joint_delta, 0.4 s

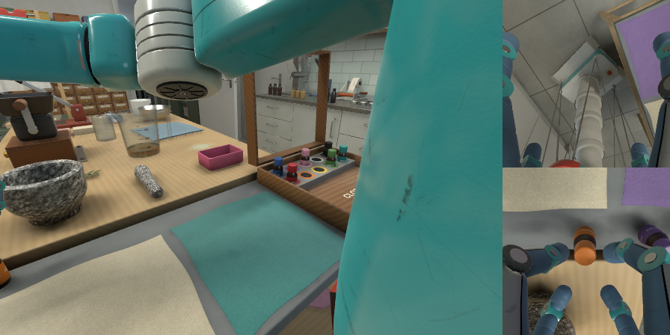R joints 71 19 -55 59 67 -93 23, 556 -91 963, 0 2 -100, 91 42 1, 42, tips 0 -28 124, 28 0 124, 0 27 123, -28 0 123. L joints 92 93 -69 129 -66 93 57, 323 327 1168, 0 1 -100, 100 -1 0, 126, tips 0 73 123, 73 0 123, 0 -73 123, -73 0 123. Torso joints 523. Base. Head -60 24. Camera 123 -80 1151, 46 -79 -41, -86 -51 0

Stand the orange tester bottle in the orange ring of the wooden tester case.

R494498498499496507499501t500500500i500500500m500501500r500500500 B500500500
